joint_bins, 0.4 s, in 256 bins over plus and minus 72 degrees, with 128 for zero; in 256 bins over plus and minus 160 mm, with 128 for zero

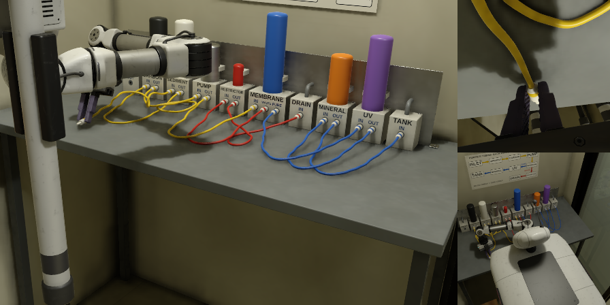R joints 30 91 -92 112 118 -98 -108, 545 181 28, -49 -10 -87, 19 -98 0, 12. Torso joints 589. Base. Camera -470 -852 479, 81 46 -36, 51 -86 4

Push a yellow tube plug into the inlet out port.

132 135 135 121 139 133 147 0 129 128 128 128
